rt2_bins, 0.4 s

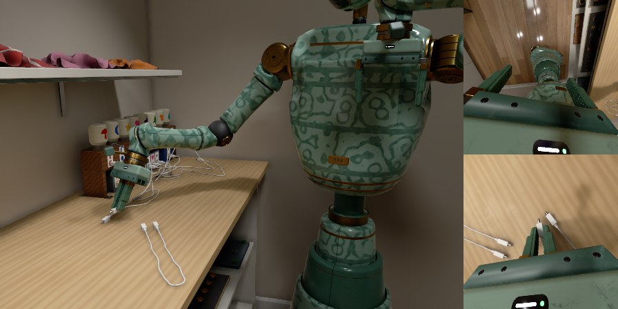R 528 -494 46, 51 -1 -86, -4 -100 -1, 11. L 295 141 358, 0 0 -100, 0 -100 0, 110. Base. Camera 1132 300 412, -81 -55 -22, -56 83 0

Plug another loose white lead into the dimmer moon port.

0 85 108 138 128 128 94 255 128 128 128 128 128 128 0 128 128 128
